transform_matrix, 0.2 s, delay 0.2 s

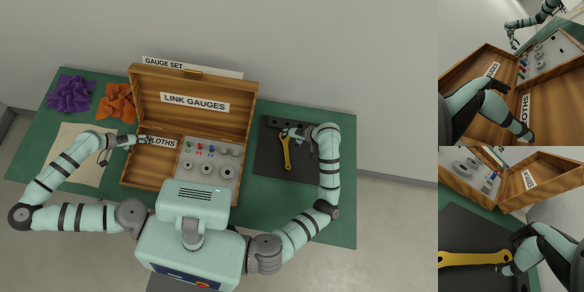R 571 -269 98, 0 1 -100, 38 92 1, 48, tips 13 9 104, 18 70 105, 4 70 105. L 381 329 128, 15 -21 -97, -57 78 -26, 81, tips 13 10 103, 18 -89 104, 3 -90 105. Base. Camera 96 -82 1107, 35 9 -93, 25 -97 0
right matrix: -0.925 0.380 0.003 0.571 0.380 0.925 0.007 -0.269 0.000 0.007 -1.000 0.098; gripper: 0.048; thumb: 0.013 0.009 0.104; index: 0.018 0.070 0.105; middle: 0.004 0.070 0.105
left matrix: -0.807 -0.571 0.150 0.381 -0.590 0.780 -0.207 0.329 0.001 -0.256 -0.967 0.128; gripper: 0.081; thumb: 0.013 0.010 0.103; index: 0.018 -0.089 0.104; middle: 0.003 -0.090 0.105
base: 0.000 0.000 0.000

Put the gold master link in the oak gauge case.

right matrix: -0.992 0.127 0.002 0.571 0.127 0.992 0.000 -0.269 -0.002 0.000 -1.000 0.091; thumb: 0.013 0.008 0.104
left matrix: -0.807 -0.571 0.150 0.381 -0.590 0.780 -0.208 0.329 0.002 -0.256 -0.967 0.127
